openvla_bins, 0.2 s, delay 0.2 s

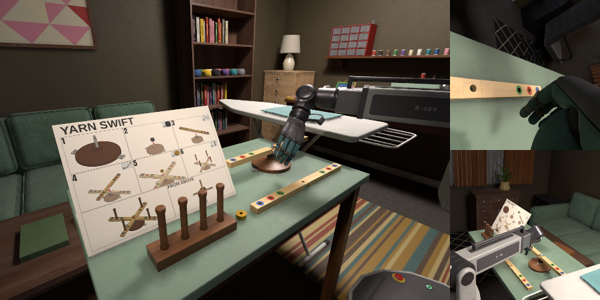R 208 25 807, -37 83 41, -19 36 -91, 51, tips 15 15 122, 21 81 123, 4 81 123, -13 81 120, -28 82 106. Base. Camera 400, 0 -93 -36

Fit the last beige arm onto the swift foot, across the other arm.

133 140 117 128 86 113 140 128 128 128 128 128 128 128 128 128 128 128 128 128 128 128 128 128 128
